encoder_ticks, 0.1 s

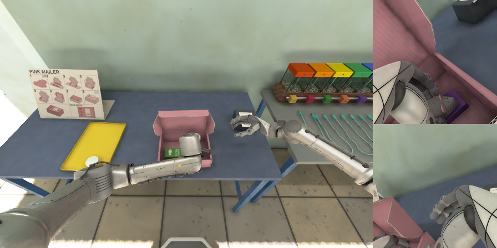R joints 21 58 -34 102 110 -28 21, 609 -229 166, -10 90 -42, 100 9 -4, 48, tips 13 19 134, 25 83 135, 7 83 135, -11 84 131. L joints 38 17 -70 96 5 -79 74, 571 -45 40, 0 1 -100, -99 14 0, 35, tips 14 -23 134, 26 -74 136, 6 -76 135, -11 -69 131. Torso joints 833. Base. Head 0 48. Camera 134 -2 729, 67 0 -74, 0 -100 0
2282,2712,1666,3204,3299,1729,2285,48,13,19,134,25,83,135,7,83,135,-11,84,131,2476,2239,1248,3138,2102,1152,2892,35,14,-23,134,26,-74,136,6,-76,135,-11,-69,131,833,0,0,2048,2048,2593

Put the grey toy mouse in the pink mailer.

2282,2712,1666,3204,3299,1729,2285,48,14,19,134,25,83,135,7,84,136,-11,83,131,2481,2242,1255,3156,2109,1135,2887,38,14,-21,134,26,-76,136,6,-78,135,-11,-72,131,833,0,0,2048,2050,2593
